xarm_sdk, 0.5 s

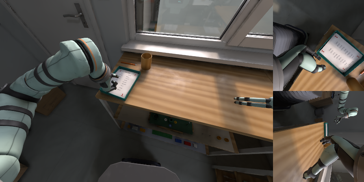R 454 -413 127, 57 0 -82, -1 100 0, 81, tips 13 -19 99, 18 98 99, 3 98 100. L 505 138 153, 79 -28 -54, 51 -18 84, 11, tips 12 -23 105, 13 -55 105, 6 -36 63. Base. Head 6 36. Camera 234 8 451, 59 9 -80, 10 -99 -3
right.set_servo_cartesian([454.4, -412.8, 127.1, -179.7, 34.8, -179.5])
right.set_gripper_position(850)
right.move_thumb(13.1, -18.8, 98.9)
right.move_index(18.0, 97.6, 99.2)
right.move_middle(3.4, 98.5, 99.9)
left.set_servo_cartesian([505.3, 137.6, 153.2, 122.5, -0.1, 70.5])
left.set_gripper_position(111)
left.move_thumb(12.3, -22.7, 104.7)
left.move_index(12.9, -55.4, 105.3)
left.move_middle(5.6, -36.3, 62.5)
base.move(0.0, 0.0, 0.0)
head.move(6.1, 36.0)

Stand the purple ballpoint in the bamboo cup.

right.set_servo_cartesian([452.9, -410.0, 129.0, -179.5, 34.9, -179.4])
right.move_thumb(12.9, -18.8, 99.1)
right.move_index(18.0, 97.6, 99.4)
left.set_servo_cartesian([504.2, 140.5, 153.2, 122.3, 0.0, 70.5])
left.set_gripper_position(118)
left.move_thumb(12.3, -22.9, 104.7)
left.move_index(12.5, -55.3, 105.3)
left.move_middle(5.5, -36.7, 62.2)
base.move(26.4, -23.7, 0.0)
